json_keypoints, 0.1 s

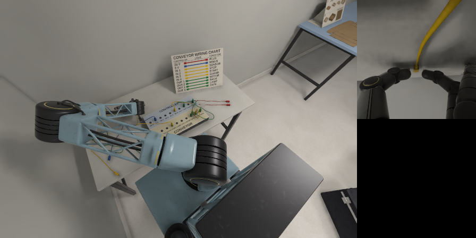R 777 15 16, 68 -5 -73, 16 98 9, 24, tips 0 -25 158, 30 122 159, 0 22 160, -30 125 157. Base. Head -37 58. Camera -5 161 970, 43 -32 -85, -60 -80 0
{"arm": {"points": [695.1, 20.5, 103.5, 773.1, -6.7, 13.8, 780.3, 36.2, 17.7], "thumb": [0.0, -24.8, 158.2], "index": [30.3, 122.3, 159.2], "middle": [0.0, 22.2, 160.2], "ring": [-30.3, 124.9, 156.9]}, "base": [0.0, 0.0, 0.000], "head": [-0.646, 1.009]}

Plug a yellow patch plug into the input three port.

{"arm": {"points": [693.6, 20.8, 97.2, 771.8, -6.8, 7.7, 779.0, 36.2, 11.5], "index": [30.3, 125.8, 155.7], "middle": [0.0, 22.5, 160.1], "ring": [-30.3, 124.3, 156.4]}}
